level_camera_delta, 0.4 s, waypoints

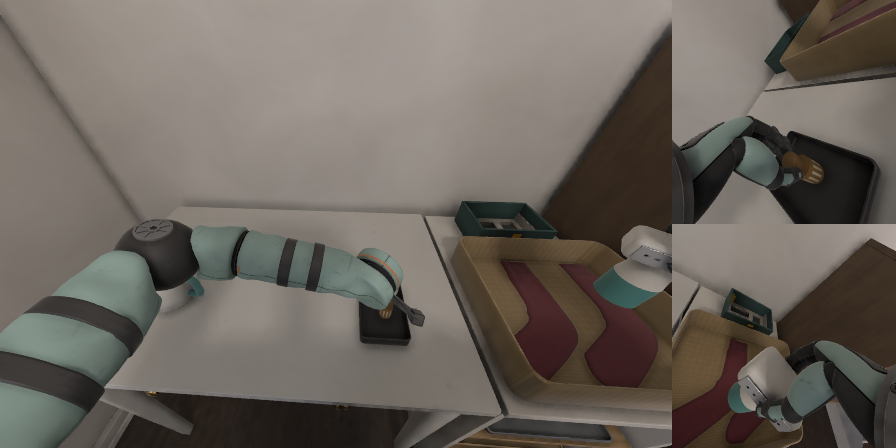R 466 222 216, 0 100 0, 65 0 76, 51, tips 16 7 105, 17 71 105, 2 70 105. L 118 448 296, 3 100 1, -48 2 -88, 19, tips 12 -23 105, 20 -55 105, 5 -54 105. Base. Head 0 26. Camera 522, 0 62 78, 100 0 0

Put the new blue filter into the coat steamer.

R500500500500500500485t502547482i501470493m501484497 L499481501500499500517t500509500i500492500m500491500 B500500500
